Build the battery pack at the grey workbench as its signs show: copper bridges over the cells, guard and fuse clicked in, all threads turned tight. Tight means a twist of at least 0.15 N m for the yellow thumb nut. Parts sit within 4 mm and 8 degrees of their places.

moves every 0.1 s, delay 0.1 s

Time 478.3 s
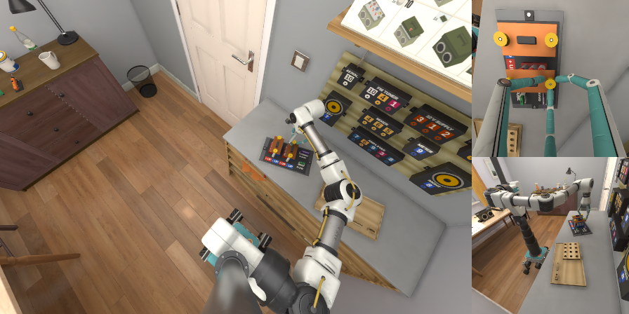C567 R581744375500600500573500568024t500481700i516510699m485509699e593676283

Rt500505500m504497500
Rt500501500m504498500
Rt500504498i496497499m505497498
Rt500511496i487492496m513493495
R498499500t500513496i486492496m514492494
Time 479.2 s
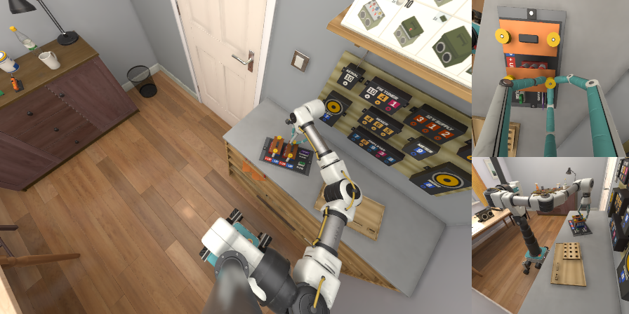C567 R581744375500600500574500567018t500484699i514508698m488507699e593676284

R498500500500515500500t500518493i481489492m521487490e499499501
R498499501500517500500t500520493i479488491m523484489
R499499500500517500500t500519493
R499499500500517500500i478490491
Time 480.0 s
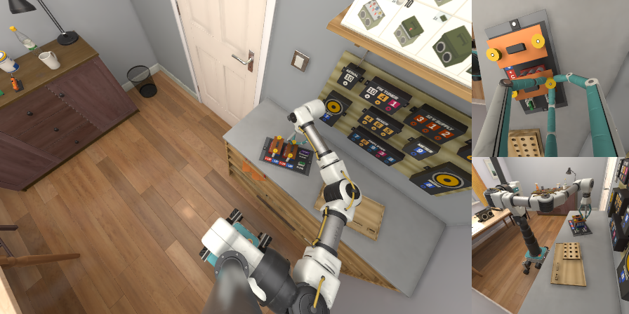C567 R581744375500600499592500540017t500485698i516504698m490510698e593677284

R498499501500518500500i474496491m518478489
R498499501500518500500
R499499501500518500500i473498491m517477489
R499499501500518500500
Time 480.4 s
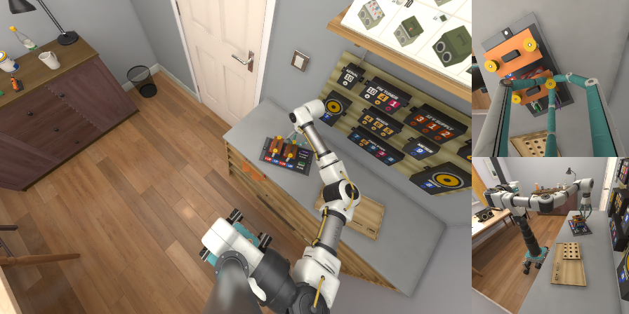C567 R581744375500600500598500520017t500485698i515504698m490510698e593678284

R499499501500518500500i473499491m517475489
R499499501500518500500
R499499501500518500500i472500491m516474489e499499499
R499499501501515500500
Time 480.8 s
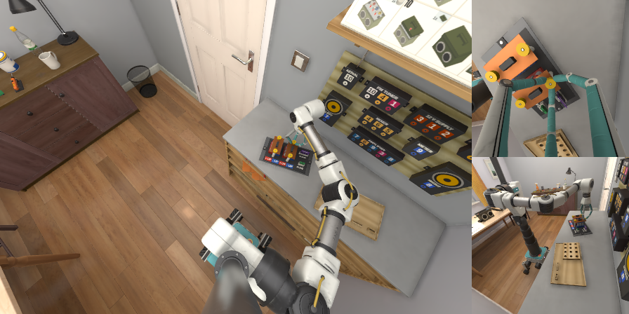C567 R581744375500600500600500501017t500485698i515504698m490510698e592679284

Ri471501491m516473489
hold
R498499501500503500500m515472489
hold
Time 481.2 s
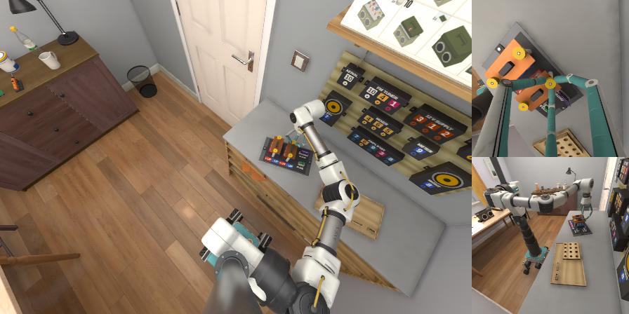C567 R581744375500600500600500494017t500485698i514507698m490510698e593679284

hold
Rt501517494i475496491m516474489
Rt500508498i488499497m508489496
Rt500499500i500501500m500500501
Ri500501500m499500500
Rt500498500i500502500m498499500
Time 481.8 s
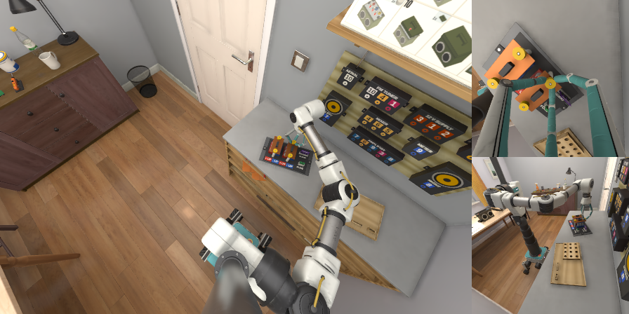C567 R581744375500600500600500493019t500484699i516506698m490511699e592678284

Rt500498500i501502500m498499499
Rt500497500i503502500m497500500
Ri502501500m497500500
R499499499m497500500
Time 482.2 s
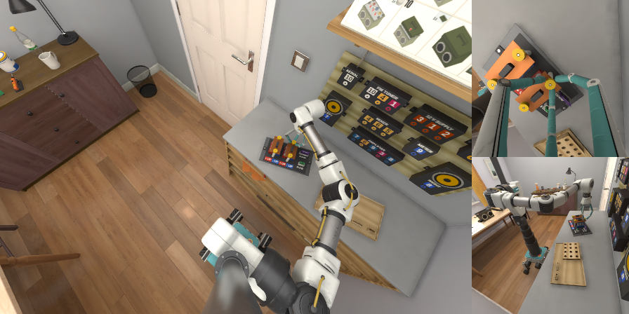C567 R581744375500600500600500492025t500481699i518509698m486512699e592678284

hold
Rt500498500i501501500m496500500
R499498499500496499500t500497501i502502501
R498497499500491499500i502502501m497500501
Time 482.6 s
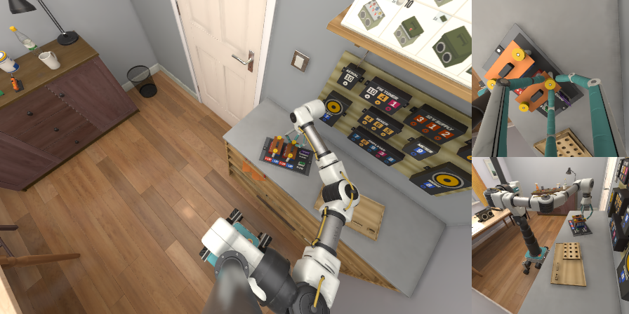C567 R581744375500600500600500492029t500479699i519509698m482512699e593678284

R498496499500481499500
R498497499500470500500t500499500m499500500
R499498500500462500500
R499500500500458500500t500501500m500499500
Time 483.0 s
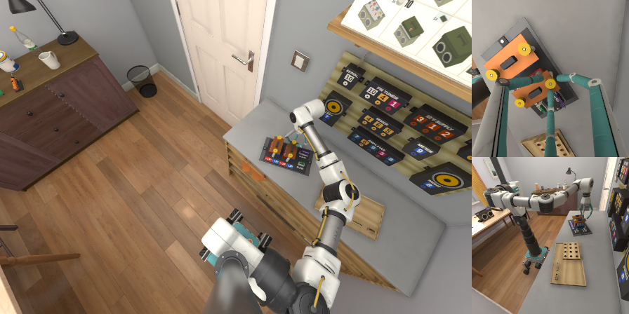C567 R581743375500600500598500520033t500476699i520511699m480512699e593678283

R499500500500456500500i498500500m502498500
R498500499500456500500t500507498i491496497m509494497e501493501
R498499499500464500500t500502500i498499500m502499500
R499499499500477500500t500503501i498499501m502498501
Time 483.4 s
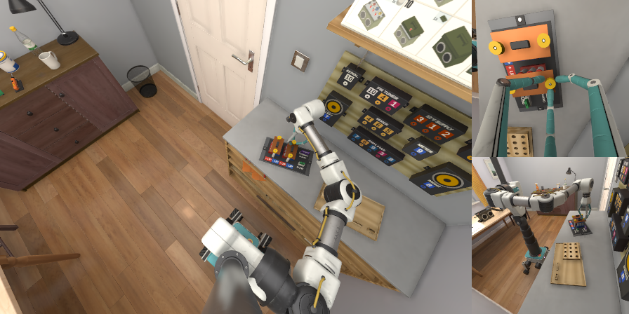C567 R581744375500600500582500558023t500481698i515509698m485509698e593677283

R499499500t500502501i503502502m498501501
Rt500505500
Rt500505500i502501500
Rt500502499i497497499m503498499
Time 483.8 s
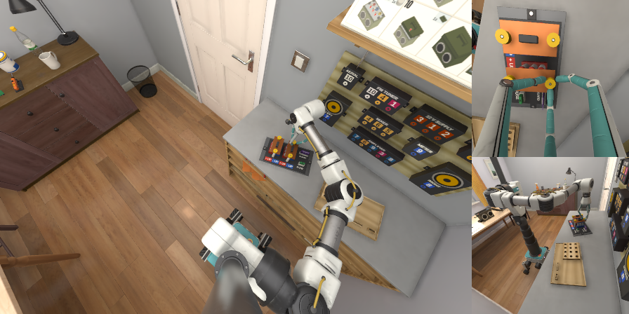C567 R581744375500600500573500569025t500484700i518511700m483510699e594676283

Rt500509497i487492496m513493496
Rt500516494i478487492m521488492
Rt500520492i476487490m524486490
Rt500520492i478487490
R498499499500503500500m522486490
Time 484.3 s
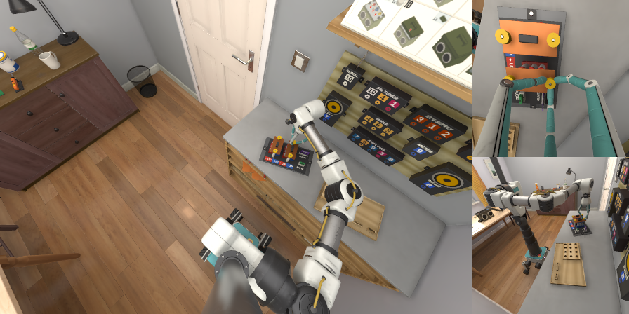C567 R581744375500600500573500569017t500485699i513508698m487508698e594676283

R499499500500507500500
R499500500500512500500i479486490
R499500500500515500500
R498499500500516500500t500519493i478487490m521484490
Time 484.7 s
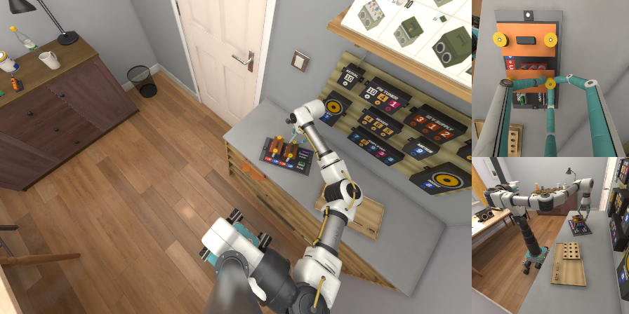C567 R581744375500600500578500563017t500485699i514507698m488509698e594676283

R498499500500517500500
R498499500500517500500i477489490m518482490
R498499500500518500500
R498499501500518499500i475491490m517481491
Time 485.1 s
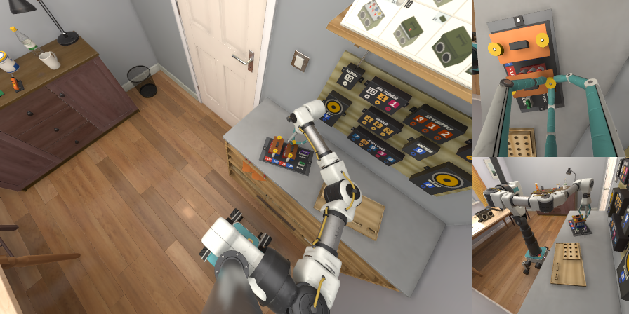C567 R581744375500600500588500548017t500485699i515505698m489508698e593677284

R498499501500518499500
R498499501500517500500i473493490
R498499501500518500500
R498499502500518500500i472495489m514480491
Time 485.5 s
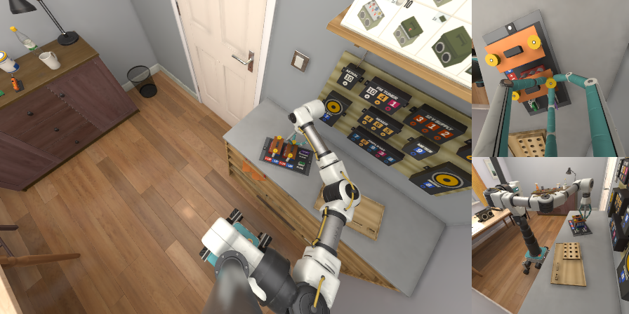C567 R581744375500600500596500529017t500485699i517503698m491509698e593678284

R498499502501518500500e500499501
R498499502501518500500i470497489m512477491
R499499501500518500500
R499499500500518499500i472499491m513474491
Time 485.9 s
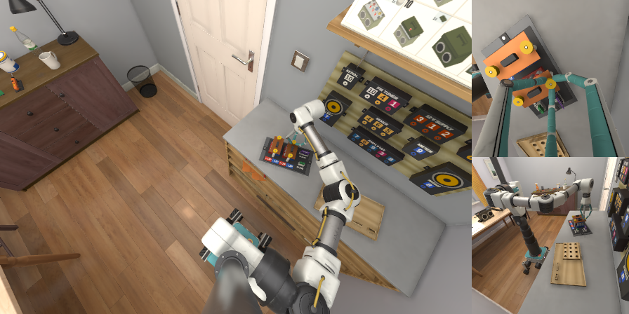C567 R581744375500600500599500513017t500486698i515502698m490510698e593678284

R499499500500518499500
R499499500500515499500t501519493i471502491m512472490
R499499500500510500500
Rt501519493i471505491m512471490
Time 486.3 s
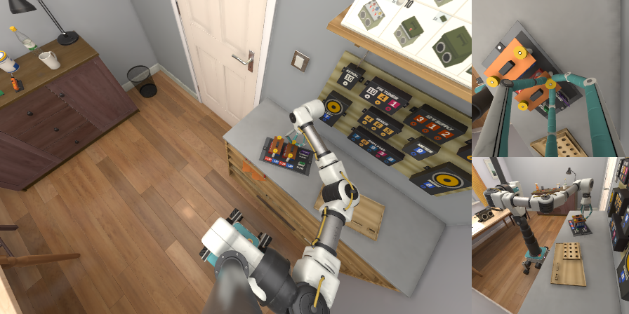C567 R581744375500600500600500496016t500486698i515501698m490511698e593678284

hold
Rt501519493i470506491
hold
Rt501518493i472503491m514474490
Rt500509497i488499496m508490496
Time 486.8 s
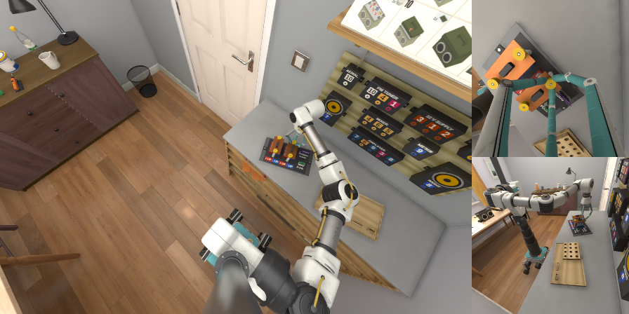C567 R581744375500600500600500493016t500486698i515501698m490511698e593679284

Rt500499500i500501500m500499500
Ri500501500m498499500
Rt500499500i500502500m497499500
Rt500499500i501503500m497499500
Rt500497500i502504500m496500500
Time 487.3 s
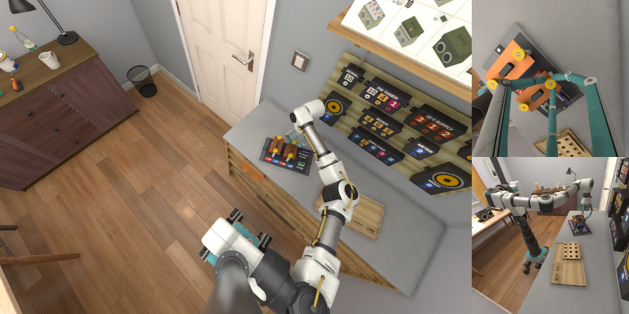C567 R581744375500600500600500492021t500483699i517502698m488513698e593679284

Rt500494500i504507501m494500501
Ri503507501m494500501
Rt500497501m495500501
Ri500503501m497500501
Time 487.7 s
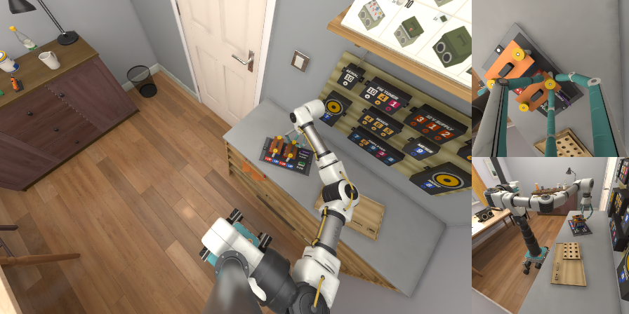C567 R581744375500600500600500492031t500477699i520509699m482512699e593679283

R498493499i500502501
R497483498t500499500m498500500
R495470495t500493500i505504500m494502500
R491460489t500492500i507504500m493503500
R485455481
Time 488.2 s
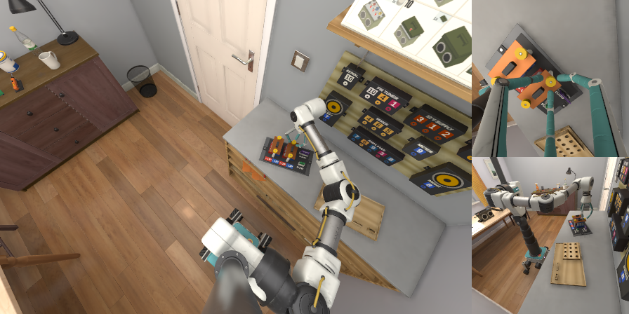C567 R580739374500600500600500492042t500472700i523513699m476514700e594676283

R479455473e521480488
R475458466e527470484
R472463462e529461481
R473470464e525460482
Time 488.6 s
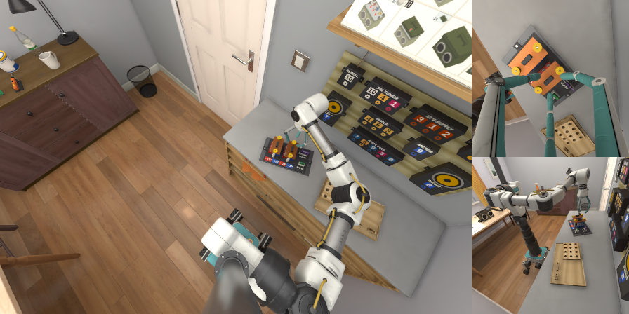C567 R574725366500600501600500492050t500469700i527515700m473515700e602668278

R476476468e518468486
R482484477
R489490486
hold
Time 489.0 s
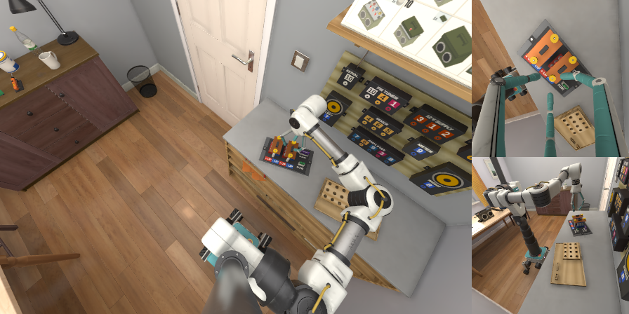C567 R568718358500600500600500492050t500469700i527515700m473515700e606661275

hold
hold
hold
hold
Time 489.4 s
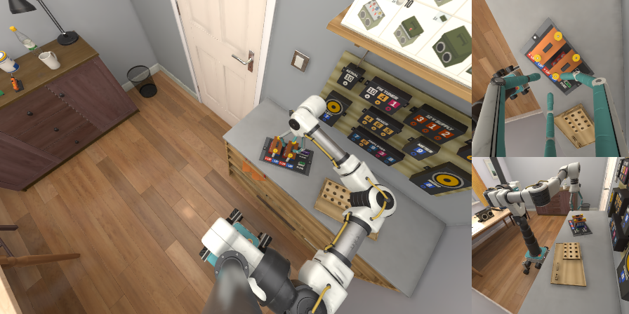C567 R567717356500600500600500492050t500469700i527515700m473515700e607660275

hold
hold
hold
hold
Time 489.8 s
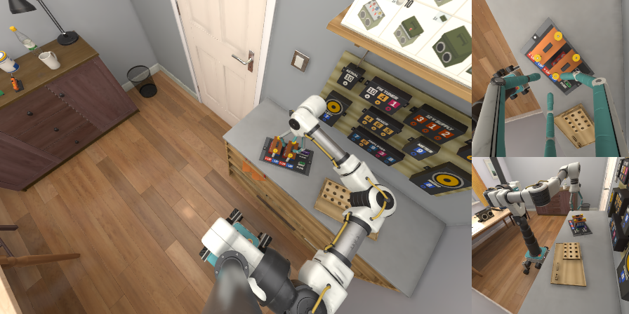C567 R567717356500600500600500492050t500469700i527515700m473515700e607660275

hold
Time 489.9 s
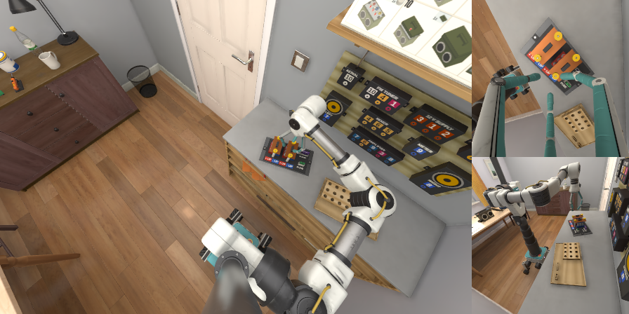C567 R567717356500600500600500492050t500469700i527515700m473515700e607660275

hold
hold
hold
hold
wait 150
done
